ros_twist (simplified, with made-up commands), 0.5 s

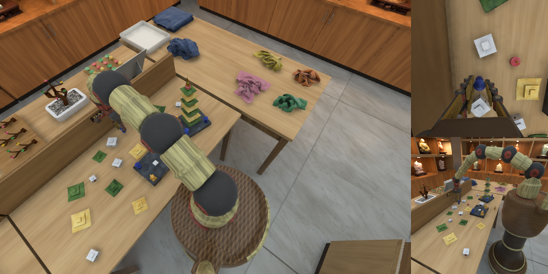R 745 -217 846, -1 0 -100, -98 18 1, 27. Base. Camera 12 128 1830, 21 -45 -87, -90 -43 1

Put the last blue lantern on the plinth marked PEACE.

twist: {linear: {x: -0.213, y: 0.013, z: 0.059}, angular: {x: 0.01, y: 0.00, z: 0.00}}
gripper: {position: 0.019}
cmd_vel: {linear: {x: 0.000, y: 0.000}, angular: {z: 0.000}}
